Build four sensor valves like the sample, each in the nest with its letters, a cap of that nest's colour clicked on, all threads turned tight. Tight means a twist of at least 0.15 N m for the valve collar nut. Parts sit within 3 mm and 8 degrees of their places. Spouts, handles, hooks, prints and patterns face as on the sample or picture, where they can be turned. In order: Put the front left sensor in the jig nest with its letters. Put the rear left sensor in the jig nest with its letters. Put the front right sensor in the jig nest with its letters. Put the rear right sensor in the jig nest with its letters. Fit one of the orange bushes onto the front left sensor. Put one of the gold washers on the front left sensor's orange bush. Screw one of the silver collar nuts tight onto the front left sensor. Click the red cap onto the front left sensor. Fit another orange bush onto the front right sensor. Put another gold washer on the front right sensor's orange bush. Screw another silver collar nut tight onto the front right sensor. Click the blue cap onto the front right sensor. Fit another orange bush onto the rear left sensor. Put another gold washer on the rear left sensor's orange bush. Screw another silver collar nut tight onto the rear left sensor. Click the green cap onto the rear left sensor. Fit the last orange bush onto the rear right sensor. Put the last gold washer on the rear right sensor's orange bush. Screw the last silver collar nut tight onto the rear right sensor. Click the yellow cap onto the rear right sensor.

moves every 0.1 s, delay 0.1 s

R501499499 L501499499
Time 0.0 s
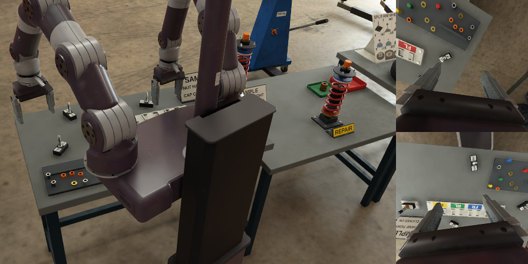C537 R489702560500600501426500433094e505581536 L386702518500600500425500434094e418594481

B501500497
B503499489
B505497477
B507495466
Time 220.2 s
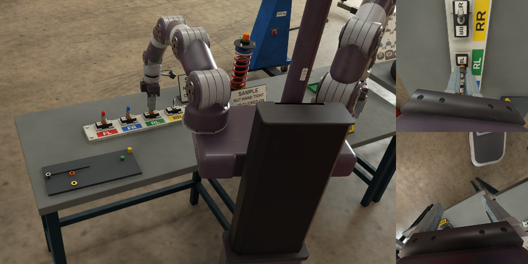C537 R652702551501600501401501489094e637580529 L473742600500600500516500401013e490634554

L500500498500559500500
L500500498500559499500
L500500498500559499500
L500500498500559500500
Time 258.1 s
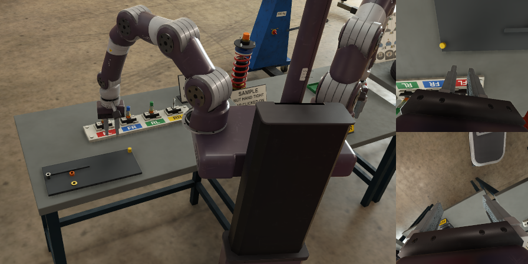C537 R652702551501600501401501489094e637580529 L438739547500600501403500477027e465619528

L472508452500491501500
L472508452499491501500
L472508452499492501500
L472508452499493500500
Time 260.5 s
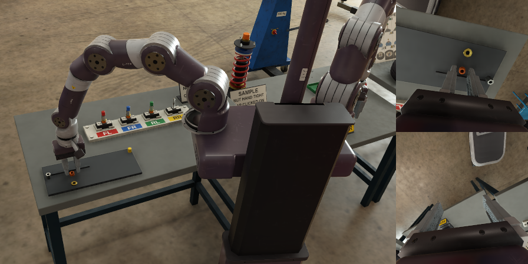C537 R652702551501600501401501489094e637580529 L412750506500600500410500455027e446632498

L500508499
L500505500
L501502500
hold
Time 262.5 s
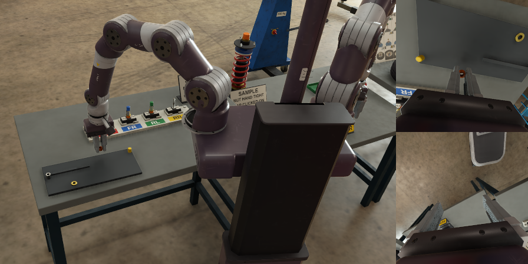C537 R652702551501600501401501489094e636580529 L434744533499600499410499455015e457623517

L534492543
L534492543
L533492544
L533492544
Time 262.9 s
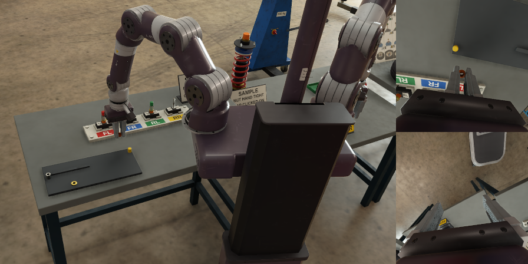C537 R652702551501600500401501489094e636580529 L449741552499600500410499456015e468620530

L534492543
L534492543
L533492544
L533492544
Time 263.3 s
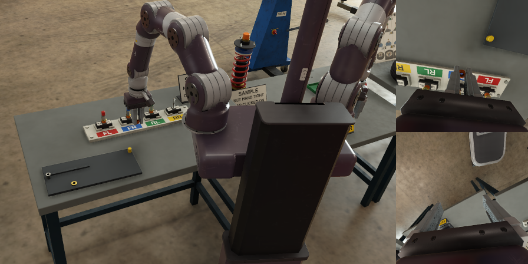C537 R652702551501600501401501489094e636580529 L464738570499600500410499455015e480618541

L533492544
L533492543
L532492543
L532492543
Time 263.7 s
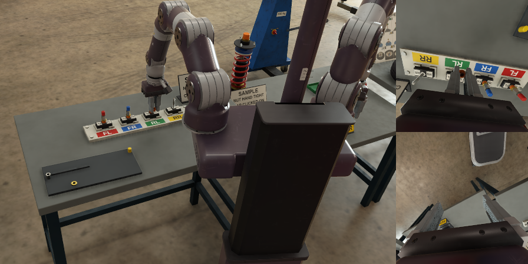C537 R652702551501600501401501489094e636580529 L478734588499600500410499455015e492620549

L532492543
L531492541
L526495534
L519499525
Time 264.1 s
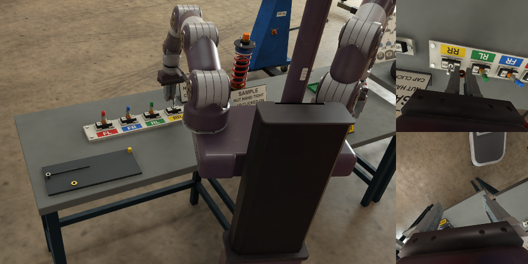C537 R652702551501600501401501489094e636580529 L491732604500600500410499455015e502625556

L511504514
L504506505
L500504500
hold
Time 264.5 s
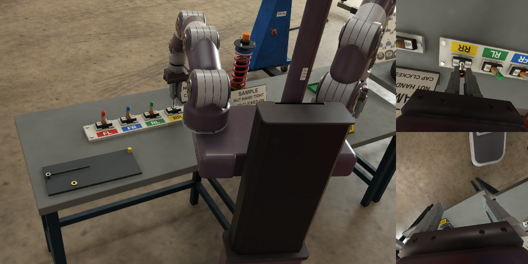C537 R652702551501600501401501489094e636580529 L497733611500600500410500455015e505630558

hold
L500499499
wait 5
L499499499
hold
hold
hold
L499500498
L499501498
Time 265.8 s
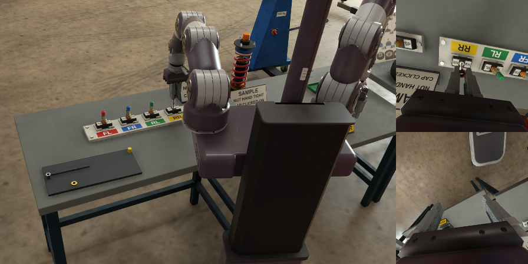C537 R652702551501600500401501489094e637580529 L497733611500600500410500455015e505631558

L500503499
L500504499
L500505499
L500506499
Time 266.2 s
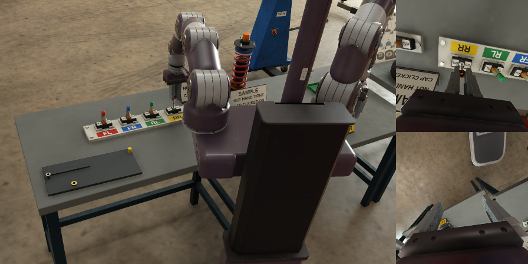C537 R652702551501600501401501489094e637580529 L497735611500600500410500455015e505632559

hold
L499502498
hold
hold
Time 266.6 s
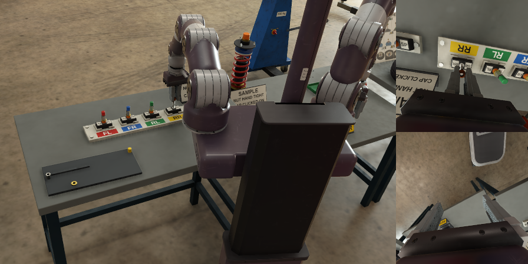C537 R652702551501600501401501489094e637580529 L497736611500600500410500456015e505633559

L500505499
L500511499
L499515499
L499516499
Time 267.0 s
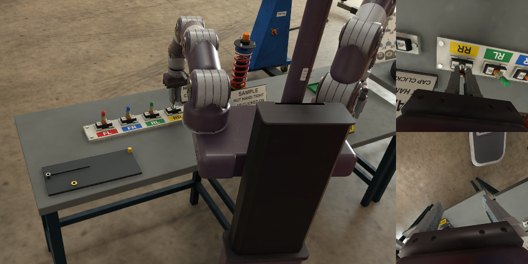C537 R652702551501600501401501489094e637580529 L497739611500600500410500455015e505635559

L500516499
L500515499
L500513499
L500510498
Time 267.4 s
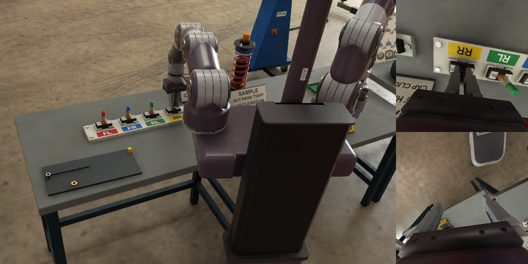C537 R652702551501600501401501489094e637580529 L497745611500600500410500455015e505641560

L500506498
hold
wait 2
L500502499
L500500499500500500512
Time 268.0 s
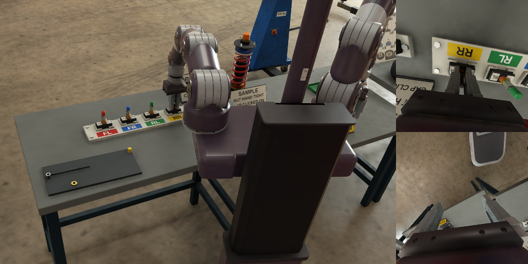C537 R652702551501600501401501489094e637580529 L497747611500600501410500455015e505643560

hold
hold
hold
L499497498
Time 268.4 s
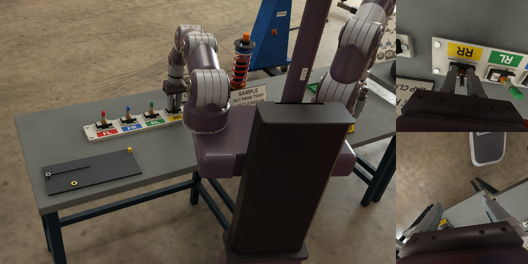C537 R652702551501600500401501489094e636580529 L497747611500600500411500455027e505643560

L499491498
L499482498
L498469495
L494462490
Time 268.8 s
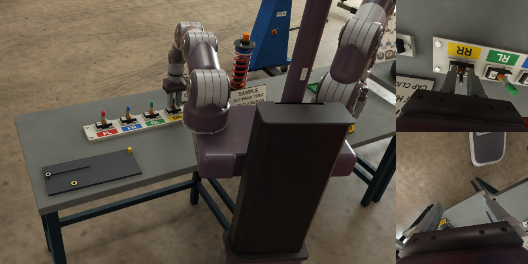C537 R652702551501600500401501489094e636580529 L496743611500600501410500455027e505639559

L486472477
L477487464
L472498456
L470503453
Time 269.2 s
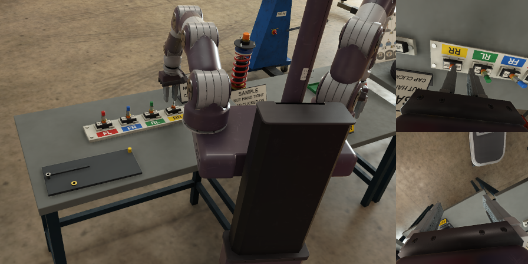C537 R652702551500600500401500489094e637580529 L491732602500600501410500455027e501624555

L470506452
L470506452
L469506452499500500500
L469506452
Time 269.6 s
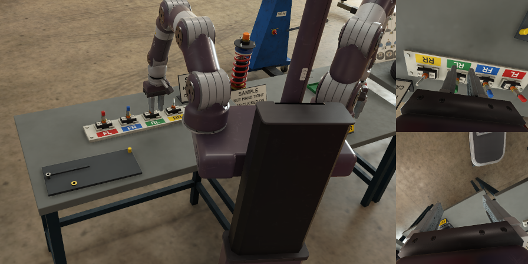C537 R652702551501600500401501489094e637580529 L479734585500600501410500455027e491618547

L469507452
L469506452
L469506451
L470506452
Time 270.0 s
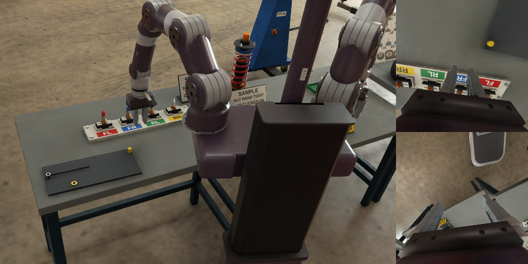C537 R652702551500600500401501489094e637580529 L463737563500600501410501456027e479616538

L470506453
L470506451
L469506452
L469506452
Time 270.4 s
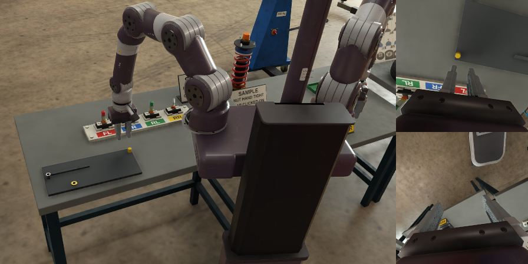C537 R652702551501600500401501489094e637580529 L449740543500600501410500456027e467617527

L469506452
L469506452
L469506452
L469506452
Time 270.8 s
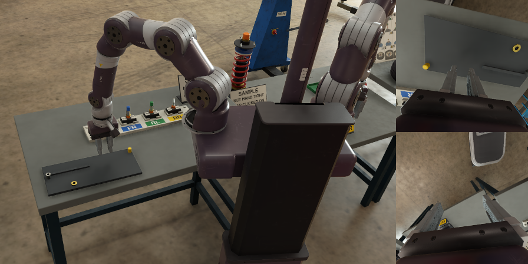C537 R652702551501600501401501489094e637580529 L435743524500600500410501456027e457620513

L470506452
L471506454
L475505461
L481504469
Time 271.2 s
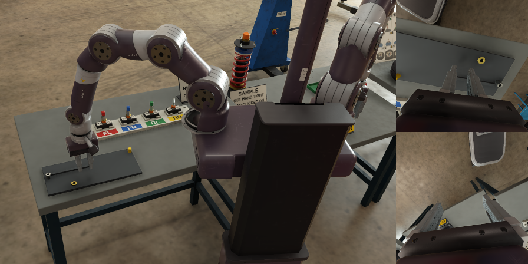C537 R652702551501600501401501489094e637580529 L422746505500600500410500456027e450624498

L488504480500500501500
L494505491
L498503497
hold
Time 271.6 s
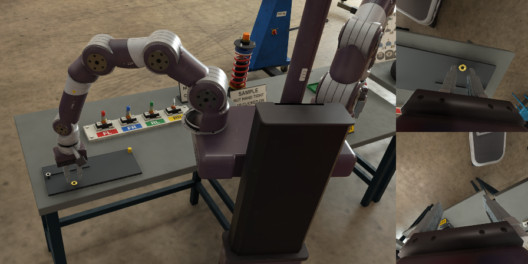C537 R651702551501600501401501489094e637580529 L416748496500600501410500456027e447628491

hold
hold
hold
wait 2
L502500501
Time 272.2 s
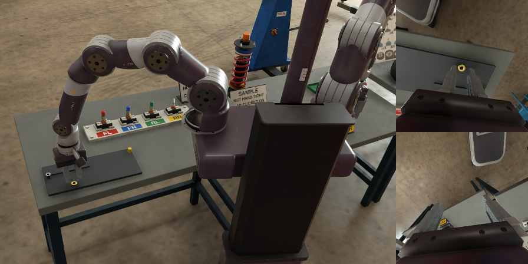C537 R652702551501600501401501489094e637580529 L416748496500600500410500456027e447628491

hold
L501499500
hold
hold
L501502500
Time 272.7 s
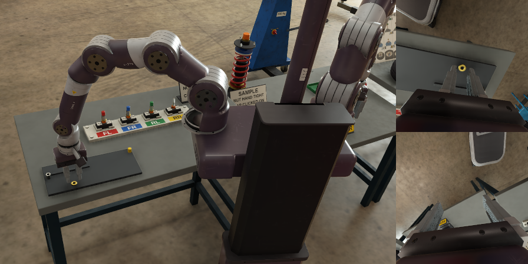C537 R652702551501600501401501489094e637580529 L416748496500600500410500456027e447628491

L501505500
L501508499
L500509499
L500508500
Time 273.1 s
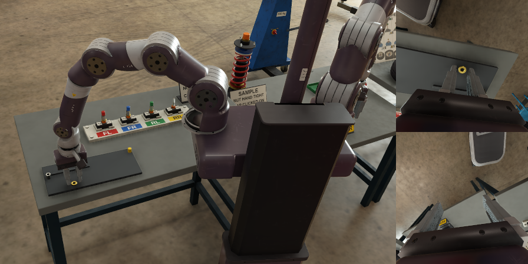C537 R652702551501600501401501489094e637580529 L416751496500600500410500456027e446631491

L501505500
L501502500
hold
hold
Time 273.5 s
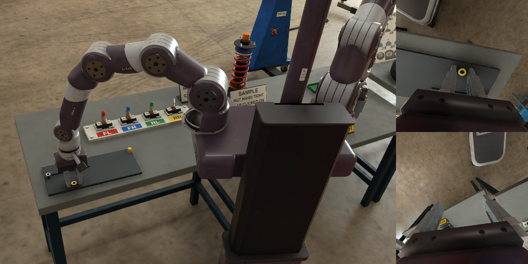C537 R651702551501600501401501489094e637580529 L416754496500600500410500456027e446633492

L501499499500500500487
hold
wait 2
L501498500
L502492503
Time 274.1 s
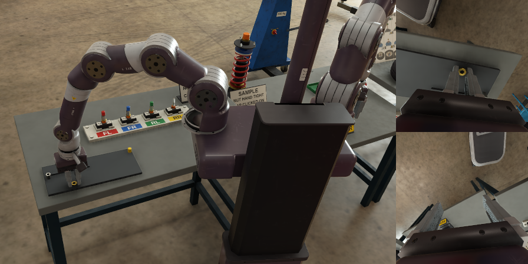C537 R652702551501600501401501489094e637580529 L416753496500600500410500456018e446633491

L505485507
L514484520
L523488534
L529491543
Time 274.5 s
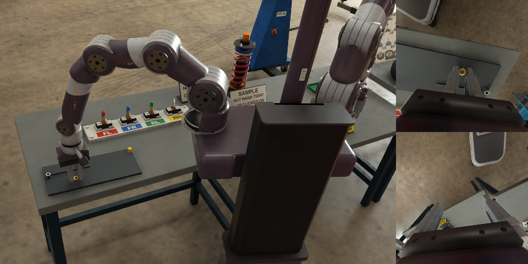C537 R651702551501600501401501489094e636580529 L417750498499600500410500455018e448628495

L531491546500500500500
L532492547
L532492548
L532492548
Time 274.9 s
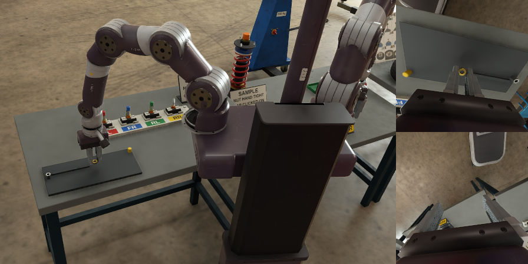C537 R652702551501600501401501489094e636580529 L432745519499600500411499455018e455622509

L531492547
L531492547
L532492547
L532492548
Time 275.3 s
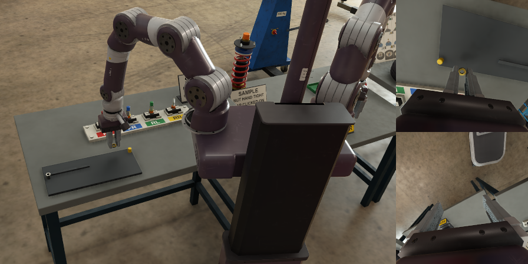C537 R652702551501600501401501489094e636580529 L445742539499600500411499455018e465619524

L531492548
L531492547
L531492547
L531491548
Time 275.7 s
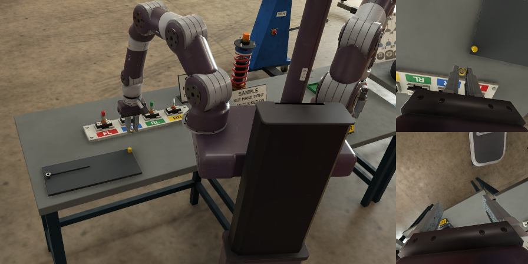C537 R652702551501600500401501489094e636580529 L459739559499600500411499455018e477617537

L531492548
L531492548
L532492548
L531491548
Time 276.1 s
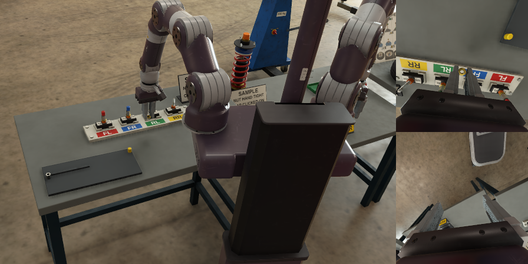C537 R652702551501600501401501489094e636580529 L473736579499600500410499455018e489618546

L531492547
L530492546
L529492545
L525495538
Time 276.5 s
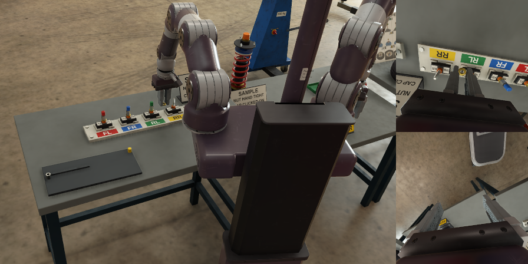C537 R652702551501600501401501489094e636580529 L487733599499600500411499455018e499623554

L519499529
L510503517
L503506506
L501505501
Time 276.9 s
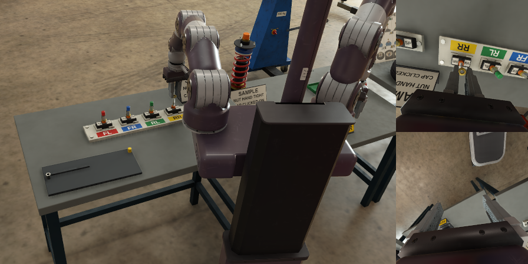C537 R652702551501600501401501489094e636580529 L496732612499600500411499455018e505630558

hold
L500499499
hold
hold
hold
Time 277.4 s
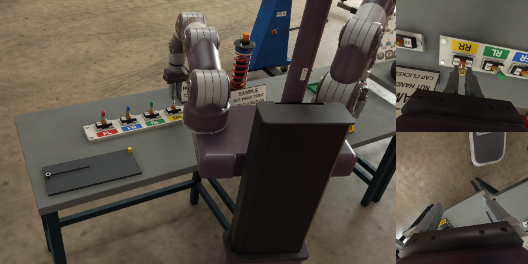C537 R652702551501600500401501489094e637580529 L497734612500600500410500455018e505632559

hold
L499499498
L498499498
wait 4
L499501498
